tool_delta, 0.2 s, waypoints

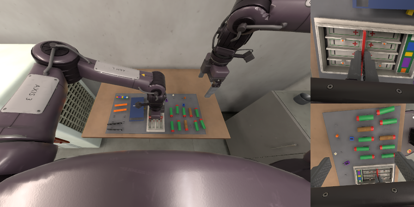R 222 353 320, 0 100 0, 0 0 -100, 110. L 3 575 265, 0 100 0, 1 0 100, 4. Base. Head 0 58. Camera 621, 0 85 53, 100 0 0

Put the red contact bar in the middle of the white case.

R500500500500500500500 L500500505500500500496 B500500500
